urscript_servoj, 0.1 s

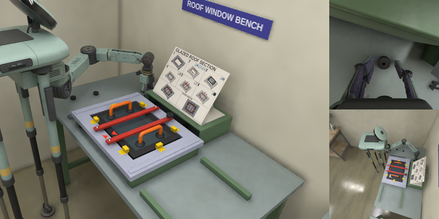R joints -35 97 88 90 -97 -92 27, 772 -97 36, 0 0 -100, -99 -14 0, 55. Torso joints 604. Base. Camera -386 -1246 953, 65 55 -53, 68 -73 8
servoj([-0.6174, 1.6933, 1.5412, 1.5757, -1.6944, -1.6010, 0.4721])
rq_move(137)
set_torso([0.604])
set_base([0.000, 0.000, 0.0000])

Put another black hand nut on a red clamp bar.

servoj([-0.6196, 1.6801, 1.5587, 1.5827, -1.6800, -1.5811, 0.4700])
